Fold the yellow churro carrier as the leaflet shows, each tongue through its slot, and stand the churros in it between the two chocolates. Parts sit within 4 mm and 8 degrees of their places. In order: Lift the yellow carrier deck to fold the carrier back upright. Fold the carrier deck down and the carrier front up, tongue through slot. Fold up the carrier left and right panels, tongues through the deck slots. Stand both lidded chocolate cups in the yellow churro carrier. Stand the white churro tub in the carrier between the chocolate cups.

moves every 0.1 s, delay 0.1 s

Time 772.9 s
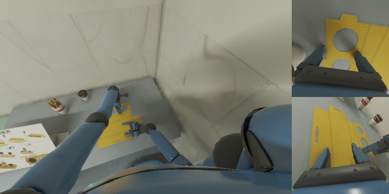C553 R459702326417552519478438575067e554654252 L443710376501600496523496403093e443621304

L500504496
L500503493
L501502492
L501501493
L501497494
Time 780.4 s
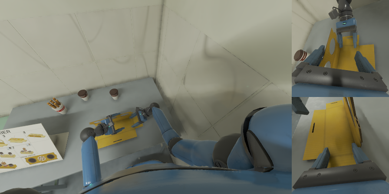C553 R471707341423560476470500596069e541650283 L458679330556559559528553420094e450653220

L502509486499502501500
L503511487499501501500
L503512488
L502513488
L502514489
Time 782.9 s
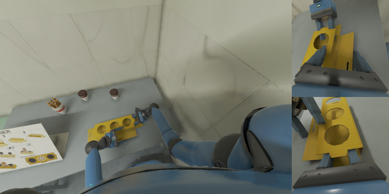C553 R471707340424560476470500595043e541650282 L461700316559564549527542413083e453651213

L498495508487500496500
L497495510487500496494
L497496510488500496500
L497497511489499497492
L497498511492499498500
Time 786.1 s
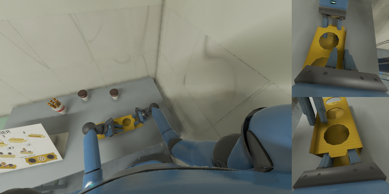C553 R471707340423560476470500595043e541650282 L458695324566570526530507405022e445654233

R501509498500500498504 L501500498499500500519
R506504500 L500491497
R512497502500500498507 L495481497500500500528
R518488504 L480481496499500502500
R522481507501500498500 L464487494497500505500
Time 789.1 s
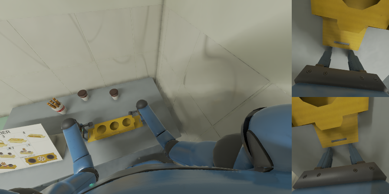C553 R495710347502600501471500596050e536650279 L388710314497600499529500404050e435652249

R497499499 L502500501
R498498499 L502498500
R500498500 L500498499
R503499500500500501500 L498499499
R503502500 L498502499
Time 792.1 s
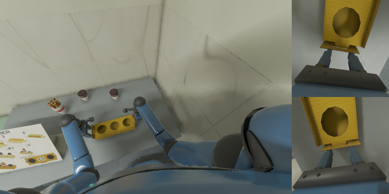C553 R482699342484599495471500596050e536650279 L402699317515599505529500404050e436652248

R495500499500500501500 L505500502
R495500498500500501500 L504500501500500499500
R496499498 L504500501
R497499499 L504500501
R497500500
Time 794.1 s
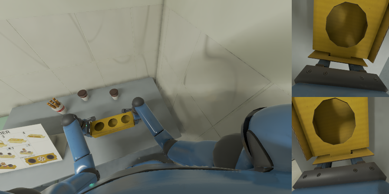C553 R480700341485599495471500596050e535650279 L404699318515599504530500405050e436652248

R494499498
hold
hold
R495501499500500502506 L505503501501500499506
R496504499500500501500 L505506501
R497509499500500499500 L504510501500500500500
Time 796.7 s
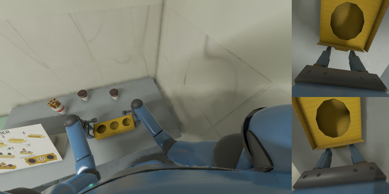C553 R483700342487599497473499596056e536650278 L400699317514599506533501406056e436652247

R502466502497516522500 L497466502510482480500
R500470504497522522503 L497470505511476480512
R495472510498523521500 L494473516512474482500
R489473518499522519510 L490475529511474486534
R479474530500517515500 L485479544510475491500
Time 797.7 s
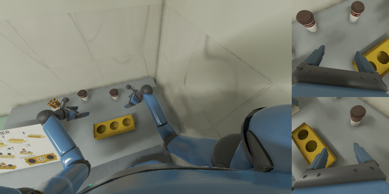C553 R465671368439577519528499596079e536648286 L386673351522577560593503462094e425649256

R465474544503509508500 L468473551508478498500
R466475544503509507506 L469474551507479498500
R468478542503508507500 L468476550506480499500
R472481536503507506500 L470479546506482499500
R481487525502505504500 L477484535505487500500
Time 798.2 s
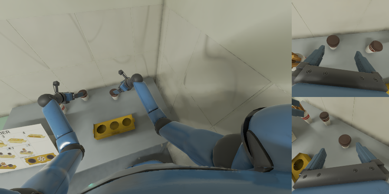C553 R445657393433566533544500590092e523634306 L367658381497567575600500504094e415638275

R490492514501503503500 L486488523503491500500
R496496505 L493493510
L498497502
hold
hold
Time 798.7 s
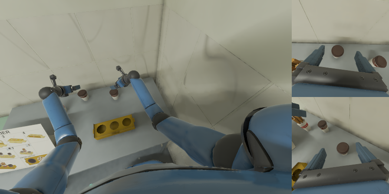C553 R442655397432564535546501589092e521632309 L363655388491565576599499512094e413635280

hold
hold
R500501500 L501502500
R500507500e500508500 L501507500e501509499
R500515499e500517500 L500515499e501518500
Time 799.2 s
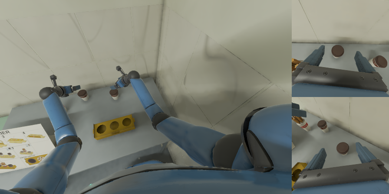C553 R442655398432564535546500589092e521632309 L363655388491565576599500512094e413635279

R500522499e500523499 L500522500e501523499
R500526501e500523499 L499526501e501523499
R500527501e500522499 L500526500e501523499
R501522500e500522499 L500522499e501522499
R501520499e500521499 L500520499e501521499
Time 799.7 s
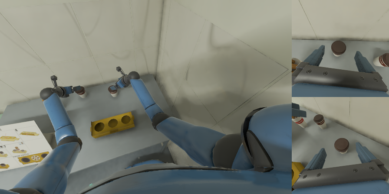C553 R442656397432564535546501589092e521632308 L363656388491565576599500512094e414635279

R501520499e500521499 L500519500e501521500
R500517499e499521500 L500517500e500521500
R500511500e499517501 L500511500e500518501
L500504500
R500500500
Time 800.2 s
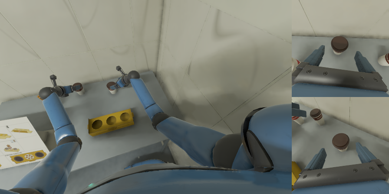C553 R442654397432564535546501589092e521632308 L363654388491565576599500512094e413634279

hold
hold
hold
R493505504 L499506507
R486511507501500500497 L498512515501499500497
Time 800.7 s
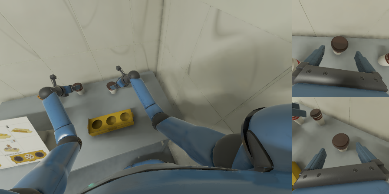C553 R442655398432564535546500589092e521632309 L363655388491565576599500512094e413635280

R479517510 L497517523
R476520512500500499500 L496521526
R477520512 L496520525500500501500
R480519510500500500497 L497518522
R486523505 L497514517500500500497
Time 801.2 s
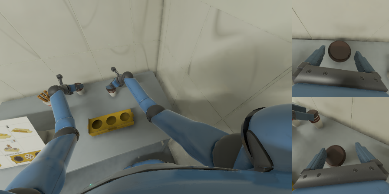C553 R428662405430562536546501589087e512620317 L361665402490564576599500513091e410625290

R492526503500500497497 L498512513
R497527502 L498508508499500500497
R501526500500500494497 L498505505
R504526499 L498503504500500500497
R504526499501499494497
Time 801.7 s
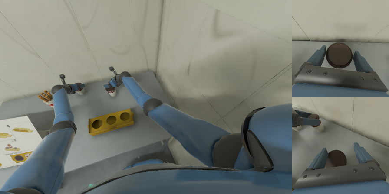C553 R425662407429561536547503588082e510615321 L361668406490564576599500513082e408621294

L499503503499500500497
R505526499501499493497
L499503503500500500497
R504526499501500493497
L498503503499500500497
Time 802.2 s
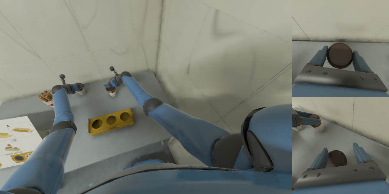C553 R425662407429560535547504588074e510615321 L361668406490563577599500513076e408622294

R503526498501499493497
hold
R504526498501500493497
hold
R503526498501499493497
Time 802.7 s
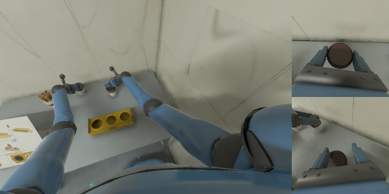C553 R425662407429560536547503588069e510616321 L360668405490564576599500513076e408622294

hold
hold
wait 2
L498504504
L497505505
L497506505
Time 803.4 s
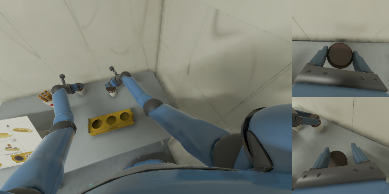C553 R425662407429560536547502588066e509616321 L360668406490564576599500513076e407621295

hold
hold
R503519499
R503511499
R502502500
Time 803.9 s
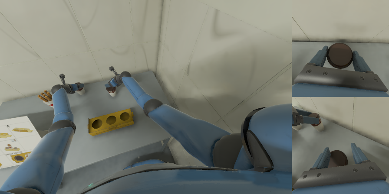C553 R426661406430562535546502589066e510617320 L360667406490564576599500513076e407620295

R502493499501500496510
R508489492
R516490483501500499528
R523495477 L501503499
R525497477
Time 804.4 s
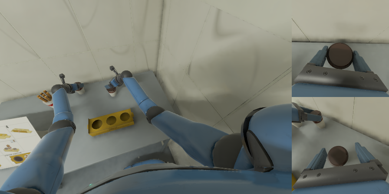C553 R433657399432564536547500589094e516627311 L360668406490564576599500513075e408620294

R521500481
R514500486 L501503499500500500497
R507500492
hold
hold
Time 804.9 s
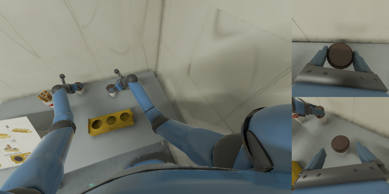C553 R439657393432564536547500589094e521634305 L360668406490564577599501513075e408620293

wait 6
R499501500
hold
hold
hold
R495504501
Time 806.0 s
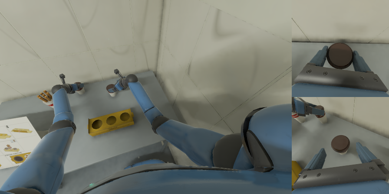C553 R439657393432564536546500589094e521634305 L360668406490563577599501513075e408620293

R489509504500500500497
R484514507 L501503499499500499500
R481517509
R483516508
R486513507
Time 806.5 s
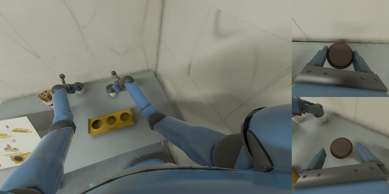C553 R431665396432564536546500589091e516629309 L360668406490564576599500513075e408620293

R489510505500500500497
R492507504
R496504502500500500497
hold
R500500500500500500497
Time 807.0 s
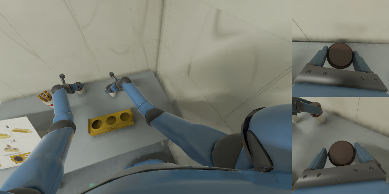C553 R427668398432564536546500589085e513625311 L360668406490564576599500513075e408620294

hold
R501500500500500500497
hold
R500500500500500500497
hold
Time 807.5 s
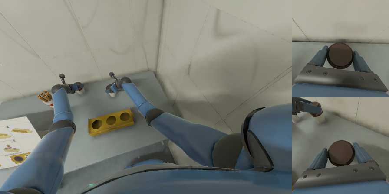C553 R428668398432564536546500589076e513625311 L360668406490564576599500513075e408620294

R499500500500500500497
hold
R500496500 L500496500
R500489500 L500485500
R501479498 L505474494500501500500
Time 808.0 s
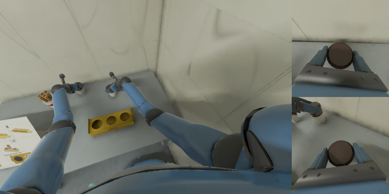C553 R428667398432564535546500589076e513625311 L360668405490564576599500513075e408620293

R504472494 L515470482501504500500
R511473484 L524474470501507500500
R518481473500499500500 L531482461500509500500
R522488466500498500500 L536489456500510500500
R522490465500498500500 L537491456501511500500
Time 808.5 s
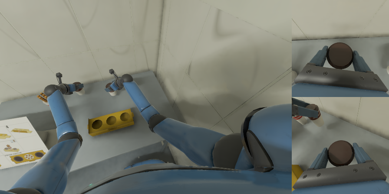C553 R433656390432564535546500589076e517632306 L371656392498565576600500502075e414632283

R521489464500498500500 L537490457501511500500
R520488463500498500500 L537489457500511500500
R520487463500498500500 L537488456500511500500
R520486463500498501500 L536488456500511500500
R519486462500498501500 L536489455500511500500
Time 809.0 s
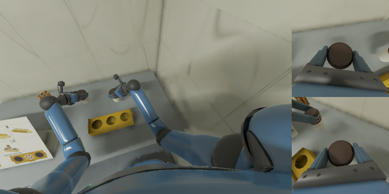C553 R446649368431564533542500591076e528645289 L393650365514564575598500481075e425647262

R519489462500498500500 L537491455500511500500
R520493462500498500500 L537493455500511499500
R520498461500498500500 L535496454500510499500
R519501462 L534499454501510500500
R517503465500498500500 L533502455501510500500
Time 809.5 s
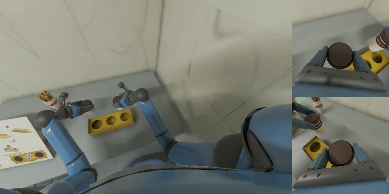C553 R456646347430564531540500592076e537651275 L412647340528564571593501463075e436653245

R514503471 L527503461500509499500
R510503480 L520502472500506499500
R506502489 L512501484500504500500
L505501494
hold
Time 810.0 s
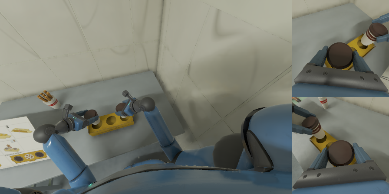C553 R461647338430564530539499592076e543653267 L421648327535564568589500454075e443654236

hold
hold
hold
hold
L501498498
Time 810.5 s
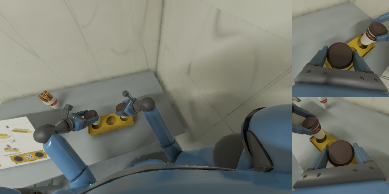C553 R461647338430564530539500592076e543653267 L421649328535564568589500454075e443654236

R501499499 L502497497
L502497497
L501497498
hold
hold
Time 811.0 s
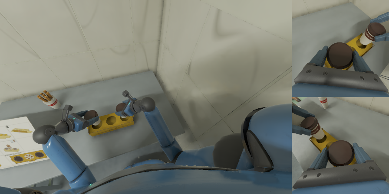C553 R461647338430564530539500592076e543653267 L421648326535564568589500454075e444654235

R500500500 L500501499
R501508500 L500508499
R502517499 L500517500
R502526499 L501526500
R501530499 L501531499
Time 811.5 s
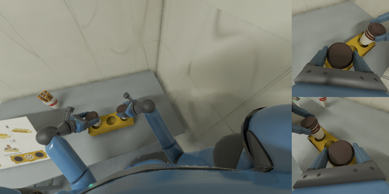C553 R462655338430564530539500592076e545654264 L421655327535564568589500454075e446654232

R501529499 L500529499
R500525500 L500526500
R500519500 L500518500
R500513499500500500512 L500513499500500500513
R501507499 L500507499
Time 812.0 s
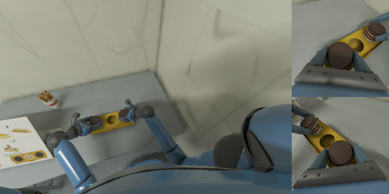C553 R462667338430564530539500592076e548654260 L421667326536564568589500454075e449654228

R501503499 L500503499
hold
L500500500
hold
hold
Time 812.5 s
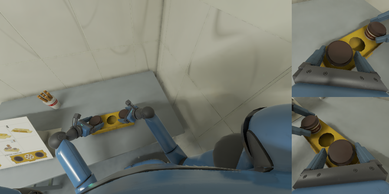C553 R462668338430564530539500592088e549654259 L421669326535564568589500454088e450654228

hold
hold
R506493498 L496492492
R513486495500500500505 L491484484500500500506
R521480491 L485478475500498500500
R526475488500500500506 L478476468500496500500
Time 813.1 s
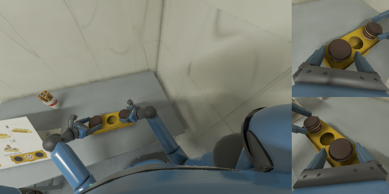C553 R467663336430564530539500592088e551654256 L417663320535564569589500455088e451654228

R529473487 L467482463500491500500
R529474488 L457491461500485500500
R524480490 L453496461500483500500
R516487493 L452497461499482500500
R508493496 L451497460499482500500
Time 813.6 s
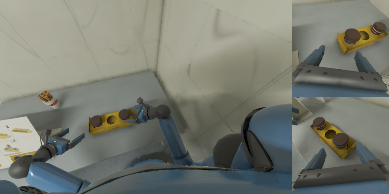C553 R480652330430564530539500592094e553654252 L398657301519564575597500475094e454653230

L451497460500482500500
L455497462500483500500
L459497466499485501500
L470498475499489501500
L481499485499493500500
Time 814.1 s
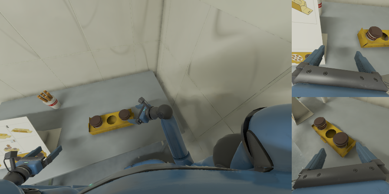C553 R481651330430564530539500592094e554654251 L373655281495564577600500507094e448654233

L491500493
L498500498500499500500
L500500500
hold
hold
hold
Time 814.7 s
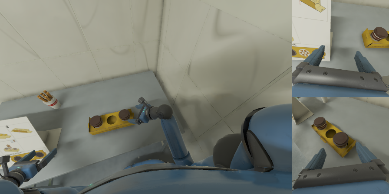C553 R481651330430564530539500592094e553654251 L371655279493564576600500510094e446654233

R500500501
L499500501
hold
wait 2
B500503503
B500511513
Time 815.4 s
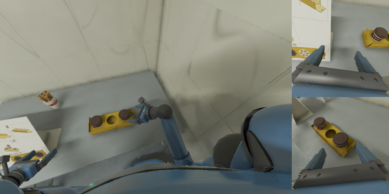C553 R481651330430564530539500592094e553654251 L371655279493564576600500510094e446654233

B500522527
L497501499 B501533540
B501542550
B501548558
B500551562
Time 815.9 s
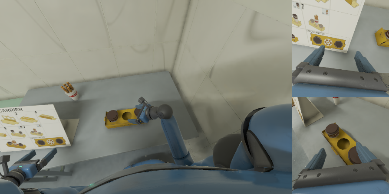C553 R481651330430564530539500592094e553654251 L371655279493564576600500510094e446654233

B500552564
B500550562
B500546558
B500539549
B501530538
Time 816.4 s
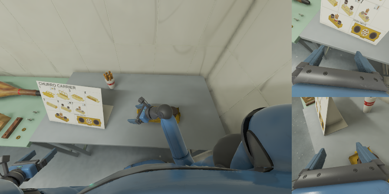C553 R482651330430565530539500592094e554654251 L371656279493564577600500510094e447654234

B501520525
B500509512
hold
hold
hold
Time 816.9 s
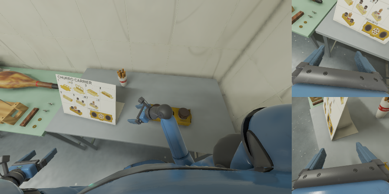C553 R481651330430564530539500592094e553654251 L371655279493564577600500510094e446654233

hold
hold
hold
hold
hold
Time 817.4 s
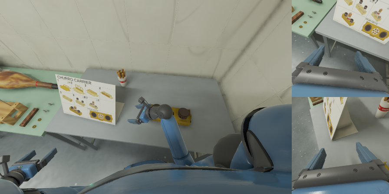C553 R481651330430565530539500592094e554654251 L371655279493564576600500510094e447654234

hold
R500499509500501500500
R498499521500503500500
R497499536500505500500
R498498548500506501500
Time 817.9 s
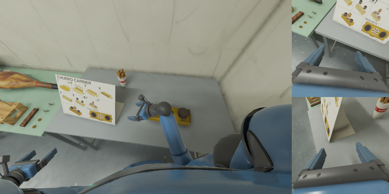C553 R481650339431564533543500590094e550654258 L371655279493564576600500510094e446654234

R498497555501507501500
R498497558501508500500
R496497559501508500500
R494497559501508501500
R492498559501508501500
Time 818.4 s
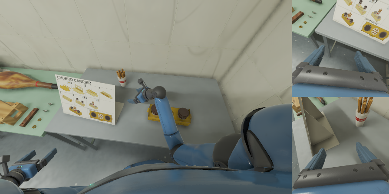C553 R479649367435563541553500585094e543652275 L371655279493564576600500510094e446654233

R490499558500507501500
R486499557500506501500
R484499556501506500500
R482500553501506500500
R480501549501506501500
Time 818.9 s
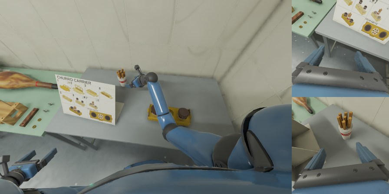C553 R472649398439562549563500578094e535643298 L371655279493564576600500510094e446654233

R482501537501505500500
R486501524501503500500
R493501511501502500500
hold
R500499499
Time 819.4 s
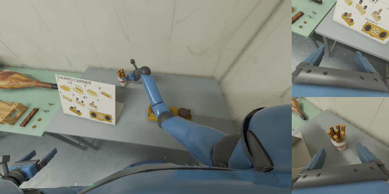C553 R465650413442562553568500574094e529633310 L371655279493564576600500510094e446654233

hold
R498501501
R491507505
R483512511500500500497
R477519516
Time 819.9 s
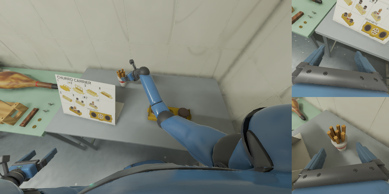C553 R461652416442562554568500574094e526631312 L371655279493564576600500510094e446654233

R474522520
R475524521
R478522519500500500497
R484517515
R490511510500500500497
